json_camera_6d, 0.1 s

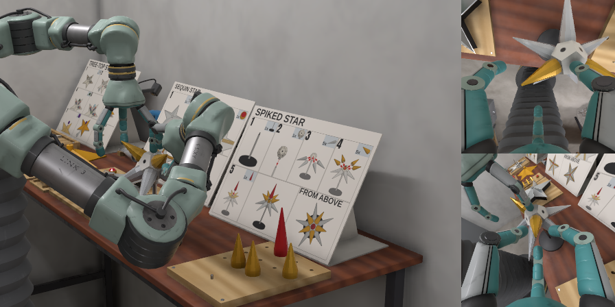R -126 2 1545, -37 27 89, 68 73 6, 39, tips 0 -27 146, 24 14 147, -24 14 147. L -232 -19 1648, 2 97 24, 95 5 -30, 114, tips 0 65 148, 56 -32 147, -56 -32 146. Base. Camera 595, 0 -97 -25
{"right": {"position": [-0.126, 0.002, 1.545], "rotation": [0.632, -0.629, 0.453, 0.682, 0.729, 0.059], "gripper": 0.039, "thumb": [0.000, -0.027, 0.146], "index": [0.024, 0.014, 0.147], "middle": [-0.024, 0.014, 0.147]}, "left": {"position": [-0.232, -0.019, 1.648], "rotation": [0.307, -0.236, 0.922, 0.951, 0.054, -0.303], "gripper": 0.114, "thumb": [0.000, 0.065, 0.148], "index": [0.056, -0.032, 0.147], "middle": [-0.056, -0.032, 0.146]}, "base": [0.000, 0.000, 0.000]}

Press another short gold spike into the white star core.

{"right": {"position": [-0.090, 0.014, 1.517], "rotation": [0.619, -0.549, 0.561, 0.719, 0.684, -0.124], "gripper": 0.039, "thumb": [0.000, -0.028, 0.146], "index": [0.024, 0.014, 0.146], "middle": [-0.024, 0.014, 0.147]}, "left": {"position": [-0.224, -0.044, 1.641], "rotation": [0.099, -0.250, 0.963, 0.995, 0.030, -0.094], "gripper": 0.112, "thumb": [0.000, 0.062, 0.147], "index": [0.057, -0.032, 0.146], "middle": [-0.056, -0.032, 0.147]}, "base": [0.000, 0.000, 0.000]}
